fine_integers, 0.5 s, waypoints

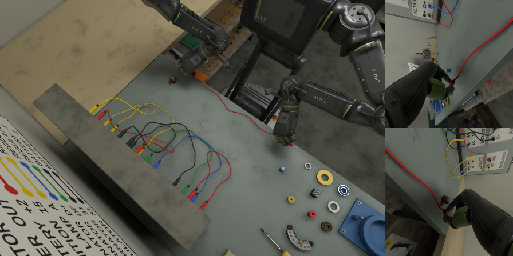R 340 -248 46, 1 -64 -77, 100 0 1, 1, tips 14 35 124, 16 58 126, 7 45 64, -10 42 57, -21 41 52. L 347 294 48, 1 63 -77, -100 2 -1, 0, tips 15 -38 124, 15 -62 125, 6 -44 64, -10 -42 57, -22 -41 52. Base. Camera 781 223 922, -26 -27 -93, -64 77 -5
34025,-24835,4588,18158,18127,-6441,109,1371,3528,12435,1572,5812,12584,670,4463,6420,-1026,4218,5723,-2146,4138,5187,34673,29448,4789,-18095,18350,6389,0,1482,-3821,12395,1542,-6198,12501,626,-4420,6426,-991,-4245,5742,-2176,-4127,5209,0,0,0

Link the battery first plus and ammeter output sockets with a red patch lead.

36262,-24146,12079,18291,17983,-6526,0,1466,4244,12231,1687,5030,12350,592,4392,6505,-1041,4204,5711,-2100,4140,5201,37026,28700,11806,-18047,18264,6371,62,1555,-4250,12278,1640,-5677,12388,621,-4435,6465,-975,-4278,5764,-2136,-4144,5190,-7,25,5
